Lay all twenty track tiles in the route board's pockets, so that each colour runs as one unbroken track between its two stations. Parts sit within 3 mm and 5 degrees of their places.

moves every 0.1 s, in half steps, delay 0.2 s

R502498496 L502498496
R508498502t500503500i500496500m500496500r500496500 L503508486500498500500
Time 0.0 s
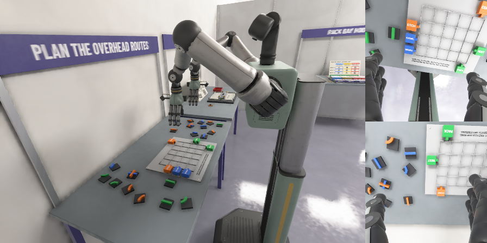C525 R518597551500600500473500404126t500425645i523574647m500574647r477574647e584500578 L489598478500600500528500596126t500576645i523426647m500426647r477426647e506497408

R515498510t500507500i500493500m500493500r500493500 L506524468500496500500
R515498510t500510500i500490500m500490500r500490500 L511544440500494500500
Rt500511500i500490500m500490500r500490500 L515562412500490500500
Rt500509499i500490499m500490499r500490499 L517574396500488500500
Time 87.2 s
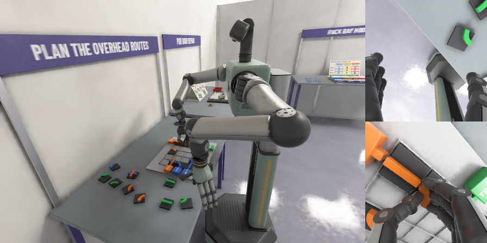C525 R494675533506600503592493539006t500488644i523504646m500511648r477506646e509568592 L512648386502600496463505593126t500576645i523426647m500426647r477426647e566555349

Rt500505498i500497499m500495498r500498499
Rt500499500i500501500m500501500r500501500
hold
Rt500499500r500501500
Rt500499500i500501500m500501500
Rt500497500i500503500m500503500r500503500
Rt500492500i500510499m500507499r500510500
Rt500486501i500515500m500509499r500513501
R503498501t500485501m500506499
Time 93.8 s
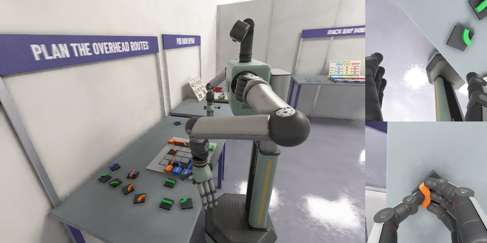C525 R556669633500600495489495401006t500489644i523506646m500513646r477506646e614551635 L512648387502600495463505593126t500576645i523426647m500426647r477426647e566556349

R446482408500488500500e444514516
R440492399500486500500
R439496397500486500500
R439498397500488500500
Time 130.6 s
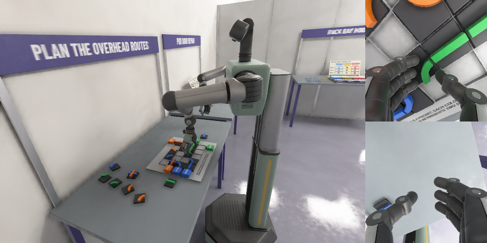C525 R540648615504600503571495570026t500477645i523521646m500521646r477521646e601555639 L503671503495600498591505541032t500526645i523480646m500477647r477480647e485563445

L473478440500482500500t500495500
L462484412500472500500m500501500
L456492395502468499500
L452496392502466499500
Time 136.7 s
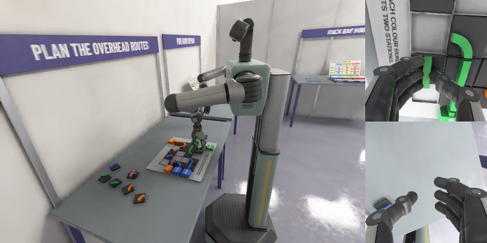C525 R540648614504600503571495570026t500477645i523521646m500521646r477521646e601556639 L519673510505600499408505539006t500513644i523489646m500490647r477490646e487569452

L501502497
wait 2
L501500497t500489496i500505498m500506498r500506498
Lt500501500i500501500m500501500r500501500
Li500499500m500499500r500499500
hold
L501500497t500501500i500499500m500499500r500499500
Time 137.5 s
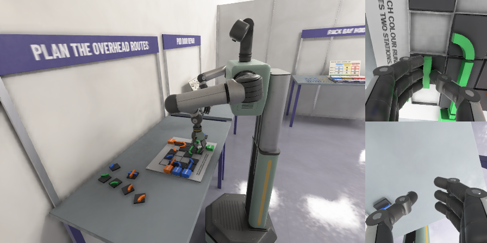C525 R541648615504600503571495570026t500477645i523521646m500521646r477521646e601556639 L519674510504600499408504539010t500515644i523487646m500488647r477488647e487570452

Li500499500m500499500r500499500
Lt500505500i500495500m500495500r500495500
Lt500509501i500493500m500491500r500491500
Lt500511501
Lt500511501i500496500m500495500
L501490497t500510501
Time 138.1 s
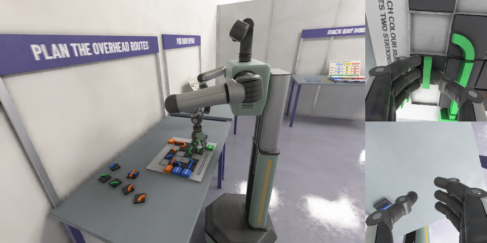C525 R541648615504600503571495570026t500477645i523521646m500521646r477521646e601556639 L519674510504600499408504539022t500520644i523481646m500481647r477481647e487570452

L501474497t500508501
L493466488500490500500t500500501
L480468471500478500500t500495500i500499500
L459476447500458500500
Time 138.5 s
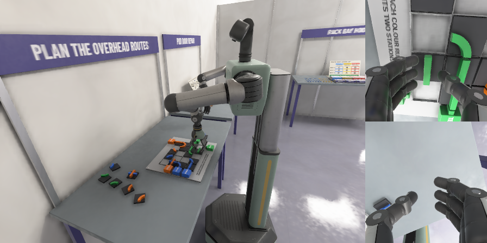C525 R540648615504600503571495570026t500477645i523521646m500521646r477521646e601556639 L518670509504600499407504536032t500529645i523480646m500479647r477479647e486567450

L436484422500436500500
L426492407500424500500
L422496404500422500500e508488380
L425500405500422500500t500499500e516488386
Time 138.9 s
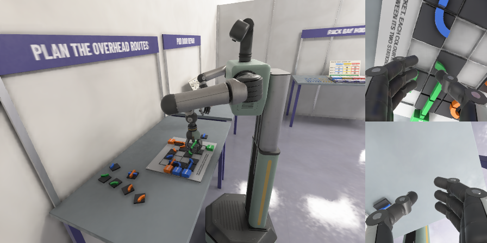C525 R540648614504600503571495570026t500477645i523521646m500521646r477521646e601556639 L506666495504600501400504495027t500524645i523479646m500479647r477479647e485565429

L426500407500422500500
L426500407500422500500
L425498405500422500500
L425500405500422500500
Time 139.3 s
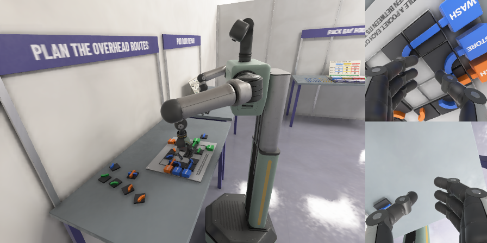C525 R541648615504600503571495570026t500477645i523521646m500521646r477521646e601555639 L489666475503600504420505440027t500523645i523479646m500479647r477479647e490563405

L423500406500422500500
L427500409500424500500e528490448
L424498408498424501500e527490455
L424498408498424501500
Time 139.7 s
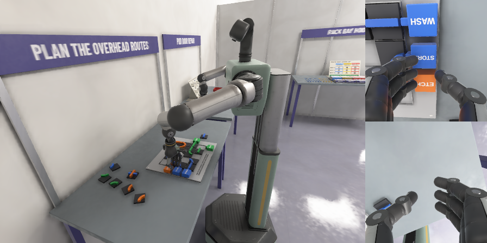C525 R541648614504600503571495570026t500477645i523521646m500521646r477521646e601556639 L472666454501600506467506406026t500523645i523479646m500479647r477479647e498562390

L423500406498422501500
L426500407500424500500
L423500406501422502500
L427504409498422501500
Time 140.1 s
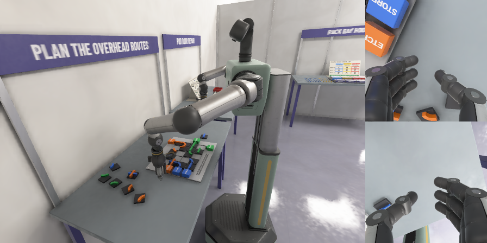C525 R540648614504600503571495570026t500477645i523521646m500521646r477521646e601555639 L455666434499600505525505403026t500523645i523479646m500479647r477479647e502562383

L427508409498422501500
L437512424498436501500e487508520
L456514444498456501500
L476510473499476503500
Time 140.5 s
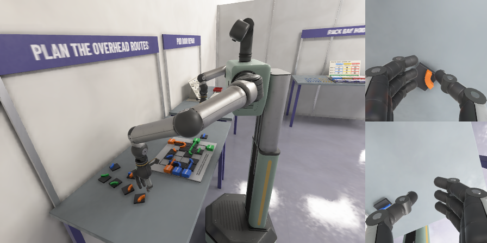C525 R540648614504600504571495570026t500477645i523521646m500521646r477521646e601555639 L439668415497600504572505431026t500523645i523479646m500479647r477479647e502565384

L494504490
L501498497
hold
L502498499500500500500
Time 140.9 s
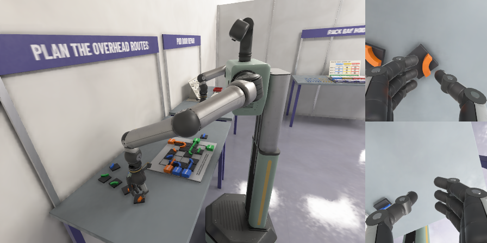C525 R541648614504600504571495570026t500477645i523521646m500521646r477521646e601555639 L436670412496600503579505439026t500523645i523479646m500479647r477479647e501565386

hold
L500502500t500498500i500502500m500503500r500503500
L499514503t500495500i500505500m500506500r500506500
L500526504t500495500
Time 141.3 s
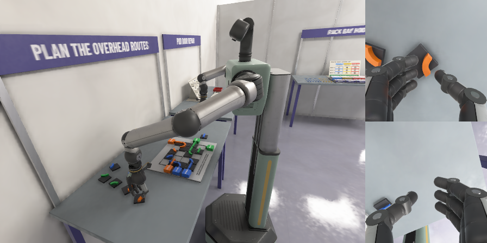C525 R540648614504600503571495570026t500477645i523521646m500521646r477521646e601555639 L436670412496600503579505439026t500523645i523479646m500479647r477479647e501566386

L499528503t500495500i500505500m500506500r500506500
L502522499t500495500i500505500m500506500r500506500
L502514499t500495500i500505500m500506500r500506500
L502508499t500495500i500505500m500506500r500506500
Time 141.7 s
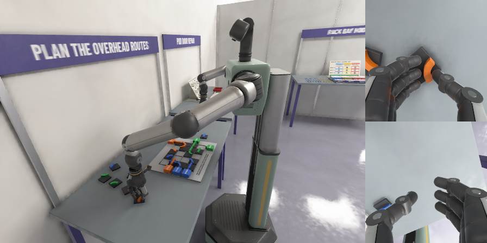C525 R540648614504600503571495570026t500477645i523521646m500521646r477521646e601555639 L435675412496600503579505439013t500517645i523485646m500486647r477486647e500569388

L502504499t500499500i500505500m500502500r500506500
Li500505500m500501499r500506500
Lt500501500i500505500
Li500505500
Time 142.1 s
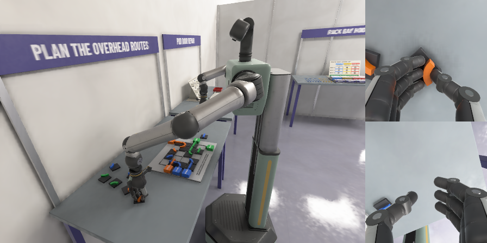C525 R541648614504600503571495570026t500477645i523521646m500521646r477521646e601555639 L435676412496600503579505439010t500515645i523490647m500488648r477493647e500569389

Lt500495498i500502499m500505498r500503498
Lt500486494i500505497m500509497r500507496
Lt500478490i500508495m500513495r500511494
Lt500478489i500509495m500514494
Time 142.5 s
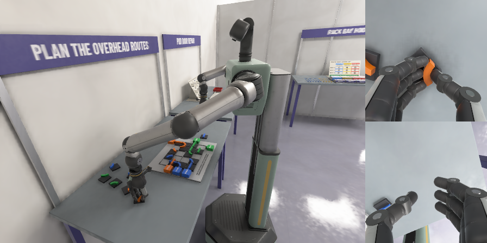C525 R541648614504600503571495570026t500477645i523521646m500521646r477521646e601555639 L435676412496600503579505439007t500514644i523495645m500489647r477496646e500569389

Li500508496r500511495
hold
L502500499t500480490
L502494499
L502482499
L502464499
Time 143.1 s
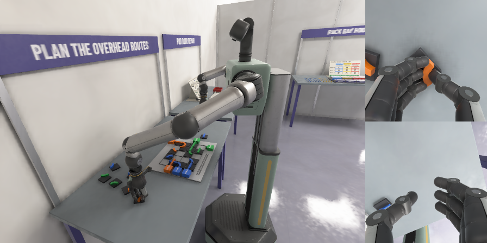C525 R541648614504600503571495570026t500477645i523521646m500521646r477521646e601555639 L435676412496600503579505439006t500513644i523495645m500489647r477497646e500569389

L506452504
L511452522500502500500
L521462546500506500500
L532474580500512500500
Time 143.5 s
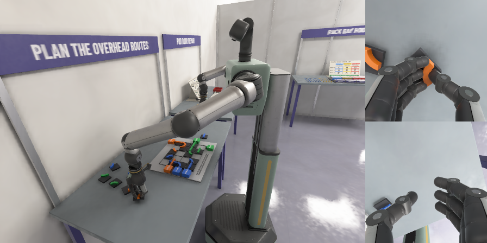C525 R540648614504600504571495570026t500477645i523521646m500521646r477521646e601555639 L436669413496600503579505439006t500513644i523495645m500489647r477497646e501565386

L542484604500514500500e484494519
L546490619500516500500e477498533
L548496619500516500500e475504540
L546498615502514499500
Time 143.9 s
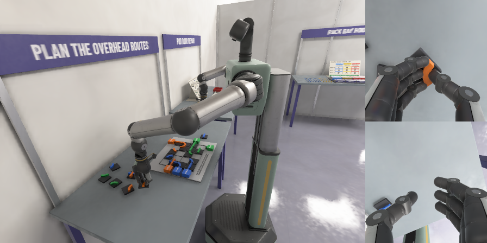C525 R540648614504600503571495570026t500477645i523521646m500521646r477521646e601556639 L443664432496600503573505432006t500513644i523495645m500489647r477497646e499564389

L548500614501514497500
L546498615502516499500
L546498615500516500500
L547498617500516500500e471508578
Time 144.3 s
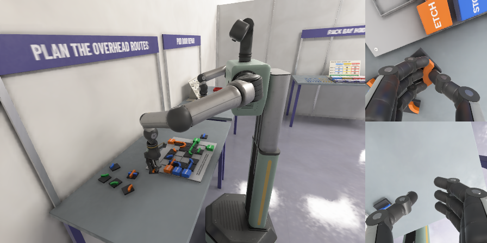C525 R540648614504600503571495570026t500477645i523521646m500521646r477521646e601555639 L453664458497600504565505424006t500513644i523495645m500489647r477497646e493566400

L547498617500516500500e472504587
L546498615502516499500e476504591
L546500613502514499500e480492594
L546500615501516502500e484492606
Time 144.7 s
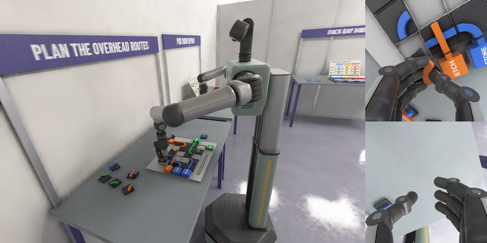C525 R540648615504600503571495570026t500477645i523521646m500521646r477521646e601555639 L463664483497600504555505417006t500513644i523495645m500489647r477497646e487568418

L546500613501516502500e493502606
L546504613502516499500e501508610
L545508607502514499500
L534510579500510500500
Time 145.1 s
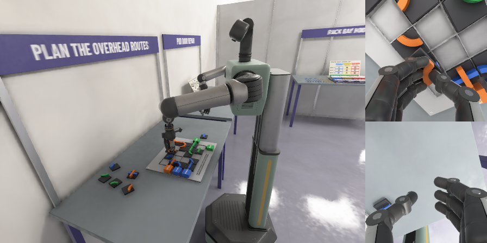C525 R540648615504600503571495570026t500477645i523521646m500521646r477521646e601555639 L472665509498600504545505411006t500513644i523495645m500489647r477497646e485567441

L522510549501506502500
L511506522
L503502503502502499500
L501498497
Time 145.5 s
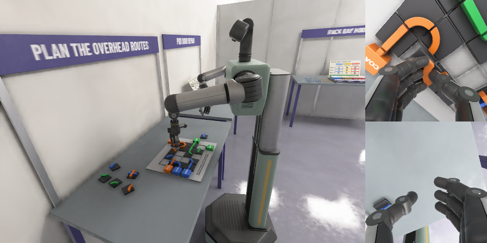C525 R541648615504600503571495570026t500477645i523521646m500521646r477521646e601555639 L479667525498600504539505408006t500513644i523495645m500489647r477497646e487570453

Lm500515493r500510495
hold
hold
L501506497501500502500
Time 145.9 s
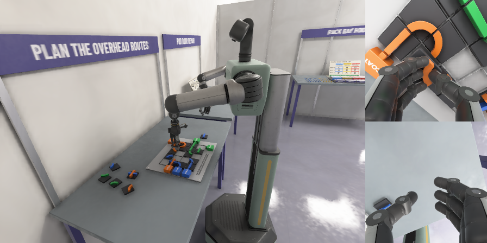C525 R540648614504600503571495570026t500477645i523521646m500521646r477521646e601555639 L479667525499600505539505408006t500513644i523495645m500489647r477497646e487570453

L501520497501502502500
L502528495501502502500
L501522497
L501516497
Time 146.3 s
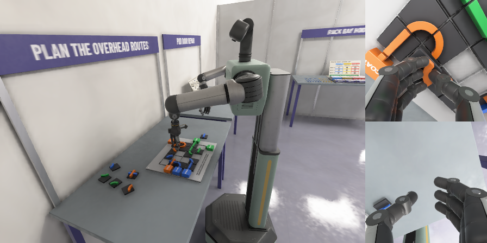C525 R541648615504600503571495570026t500477645i523521646m500521646r477521646e601555639 L479670525498600505538505408006t500513644i523495645m500489647r477497646e488572453

L502514499
hold
L503502497
hold
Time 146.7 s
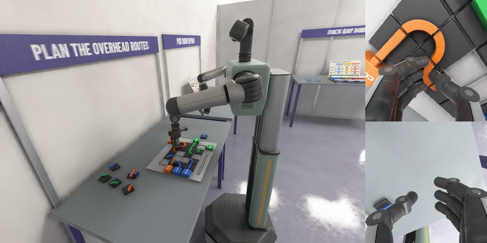C525 R540648615504600503571495570026t500477645i523521646m500521646r477521646e601555639 L479674525497600505538506408006t500513644i523495645m500489647r477497646e488574454

hold
L501500497t500486494i500506498m500511496r500507497
Lt500496498i500502499m500503499r500502499
Lt500501500i500499500m500499500r500499500
hold
Lt500501500i500499500m500499500r500499500
Lt500501500i500499500r500499500
Lt500504500i500497500m500497500r500497500
Lt500509500i500489500m500493499r500489499
Lt500513501i500487501m500490499r500485500
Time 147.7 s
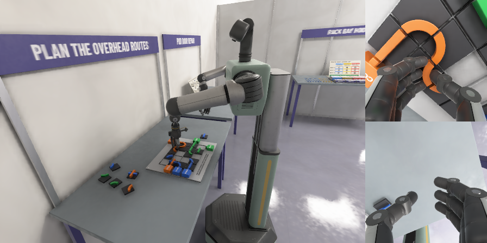C525 R541648615504600503571495570026t500477645i523521646m500521646r477521646e601555639 L479674525497600505538506408011t500515644i523493646m500486647r477494646e488574454

Lt500514501m500494500
L503492497t500513502i500494501
L503478497t500511501
L501458497t500502501
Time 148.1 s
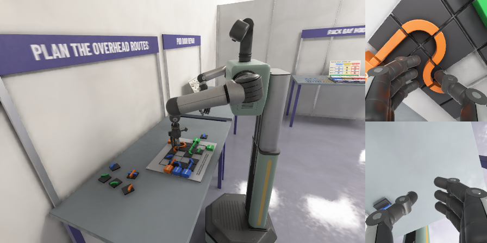C525 R540648615504600503571495570026t500477645i523521646m500521646r477521646e601555639 L479674525497600505538506408031t500527644i523481646m500478647r477480646e488573454

L502434499t500495500i500499500m500501500e490458497
L501424497t500493500e488440503
L501434497t500493500e491442504
L501454497e495464504
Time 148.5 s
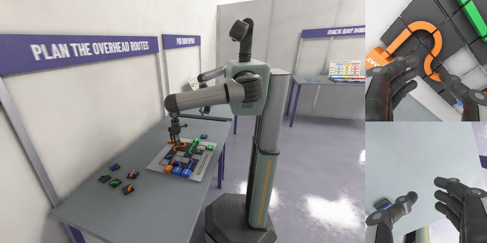C525 R540648615504600503571495570026t500477645i523521646m500521646r477521646e601555639 L479661525497600505538506408031t500527645i523479647m500479647r477479646e486565452

L501478497e499486503
L501494497e500498506
hold
hold
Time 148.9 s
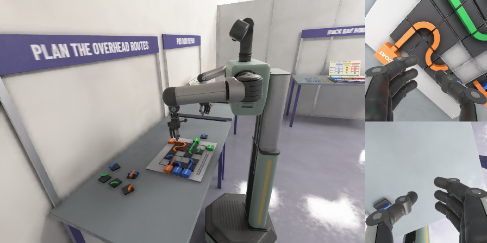C525 R540648615504600503571495570026t500477645i523521646m500521646r477521646e601555639 L479656525497600505538506408026t500523645i523479647m500479647r477479646e486560452

B500500498
B500502492
B501506482
B502510471
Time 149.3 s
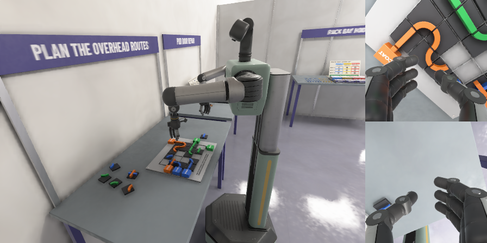C525 R542648615504600503572495569026t500477645i523521646m500521646r477521646e603555638 L479656526498600505537506407026t500523645i523479647m500479647r477479646e485560453

B502514460
B503516451
B504519442
B504521436
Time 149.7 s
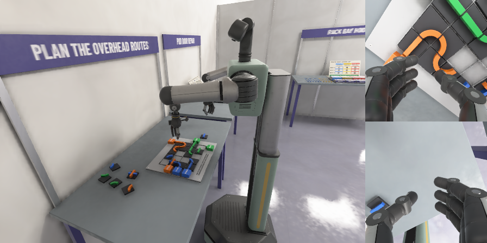C525 R554648615504600503579495560026t500477645i523521646m500521646r477521646e617555631 L481656533498600505526506404026t500523645i523479647m500479647r477479646e480560460

B504523429
B505524424
B506525422
B505526421
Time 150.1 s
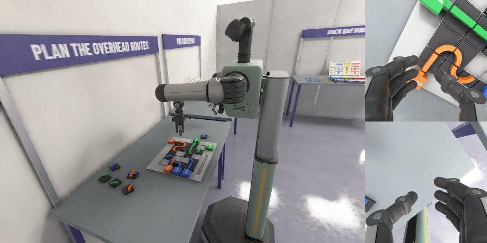C525 R580648611505600502592495540026t500477645i523521646m500521646r477521646e642555614 L491656549499600506502506400026t500523645i523479647m500479647r477479646e472560476

B505526420
B505526422
B505524426
B505522431
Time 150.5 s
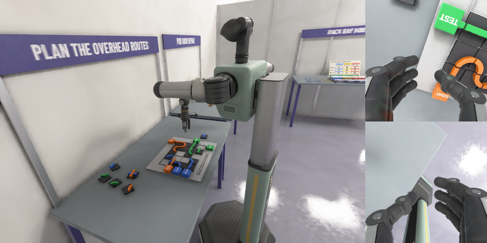C525 R602648602505600501598495520026t500477645i523521646m500521646r477521646e666555589 L501656560501600506482506402026t500523645i523479647m500479647r477479646e467560495

B504520437
B503519443
B503516453
B503513462
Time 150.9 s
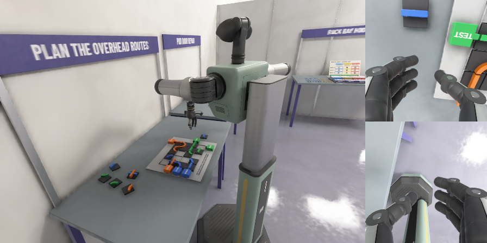C525 R619648590505600500600495501026t500477645i523521646m500521646r477521646e680555565 L513656568502600505463505407026t500523645i523479647m500479647r477479646e467560511

B501509472
B500505483
hold
hold
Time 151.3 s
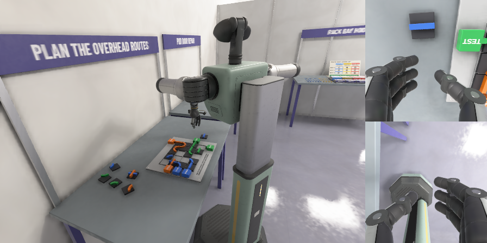C525 R627648583505600499600495492026t500477645i523521646m500521646r477521646e685555553 L518656571502600505455506411026t500523645i523479647m500479647r477479646e468560518

hold
hold
hold
L499498496
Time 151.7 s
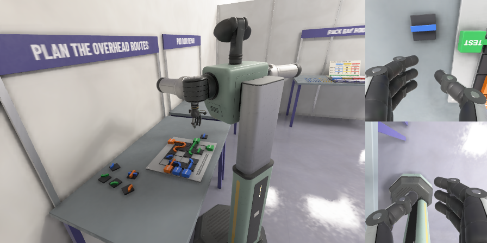C525 R627648583505600499600495492026t500477645i523521646m500521646r477521646e685555553 L519656572502600505455506411026t500523645i523479647m500479647r477479646e468560518

hold
hold
E503500
E521499
E551497
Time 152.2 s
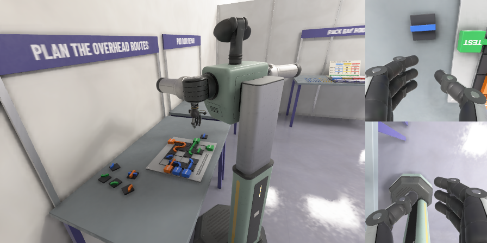C525 R627648583505600499600495492026t500477645i523521646m500521646r477521646e685555553 L519656571502600505455506411026t500523645i523479647m500479647r477479646e468560518

E585495
E611493
E623493
E616493
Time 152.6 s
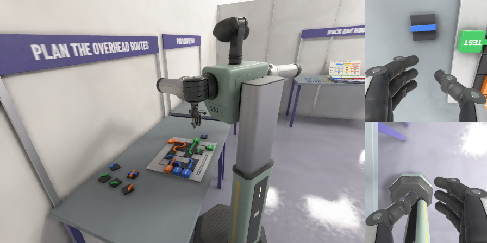C525 R627648583505600499600495492026t500477645i523521646m500521646r477521646e685555553 L519656571502600505455506411026t500523645i523479647m500479647r477479646e468560518

E593495
E557497
hold
hold
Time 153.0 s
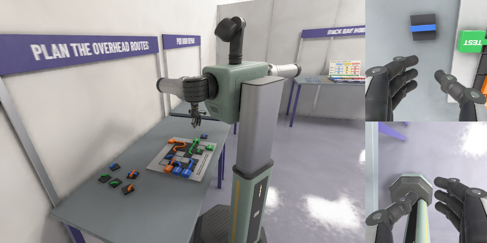C525 R627648583505600499600495492026t500477645i523521646m500521646r477521646e685555553 L518656571502600505455506411026t500523645i523479647m500479647r477479646e468560518

hold
hold
hold
hold
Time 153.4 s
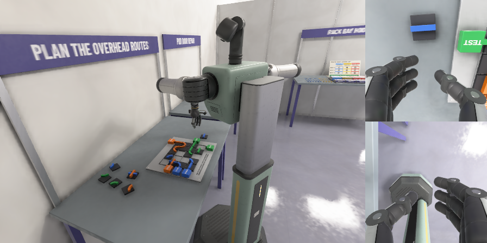C525 R627648583505600499600495492026t500477645i523521646m500521646r477521646e685555553 L518656571502600505455506411026t500523645i523479647m500479647r477479646e468560518

L484498481500502500500t500502500i500498500m500498500r500498500
L465498462500506500500t500505500i500495500m500495500r500495500
L441498438500508500500t500509500i500491500m500491500r500492500
L424498418500510500500t500510500i500490500m500490500r500491500
L418498410500512500500i500493500m500493500r500493500e414490425
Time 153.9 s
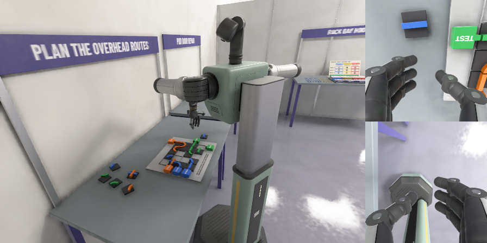C525 R627648583505600499600495492026t500477645i523521646m500521646r477521646e685555553 L512656564502600505451506413034t500526645i523475647m500475647r477475647e459560513

L415500409500514500500e421484421
L419498411499512498500t500502500
L420498410497512499500
L419500411498512501500
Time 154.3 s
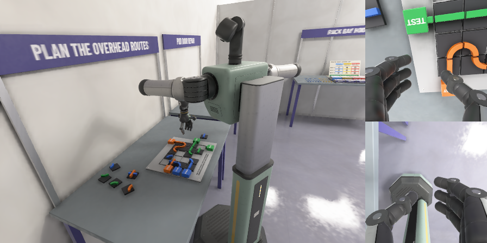C525 R627648583505600499600495492026t500477645i523521646m500521646r477521646e685555553 L493655545503600505444506418048t500533645i523468647m500468647r477468647e441557495

L417500412500512500500
L416500411500512500500
L419498411498512501500e461482389
L419498411498512501500
